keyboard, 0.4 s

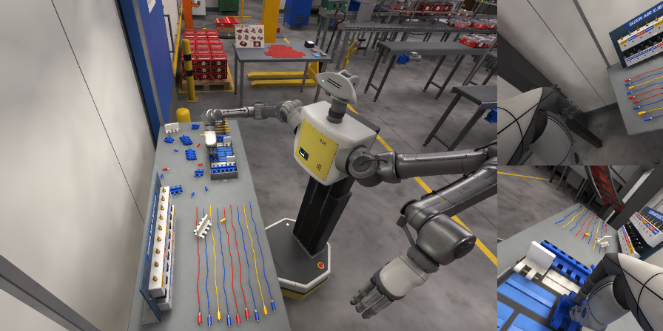R -163 974 1151, 1 100 -2, 12 -2 -99, 0, tips 17 40 134, 18 58 135, 7 48 68, -11 46 61. L 365 662 246, 0 100 0, 86 0 51, 104, tips 9 10 133, 25 -112 135, 6 -113 135, -11 -113 131. Base. Camera 1066, 4 68 74, 100 -5 0

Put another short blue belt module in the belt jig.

R> f12 s1
